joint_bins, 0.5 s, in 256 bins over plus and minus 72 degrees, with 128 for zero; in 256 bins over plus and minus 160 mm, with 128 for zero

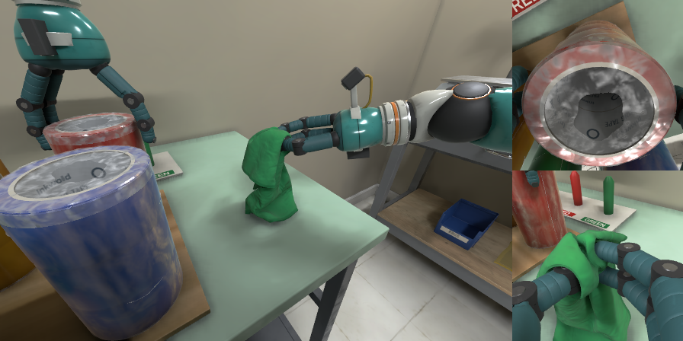R joints 44 50 -45 94 -57 30 -157, 527 -56 135, 34 90 -27, 94 -35 1, 0, tips 0 -10 144, 12 5 145, -12 5 145. L joints 90 61 -79 94 -84 83 -35, 492 213 160, 0 0 -100, 7 -100 0, 114, tips 0 66 146, 12 -64 147, -12 -64 147. Torso joints 484. Base. Head -2 30. Camera 199 -3 265, 87 -3 -50, -3 -100 0

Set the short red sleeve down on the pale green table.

128 128 128 128 128 128 128 0 128 128 128 128 128 128 128 128 128 127 128 128 128 127 127 128 209 128 127 128 128 137 128 128 131 128 128 128 128 128 128 128
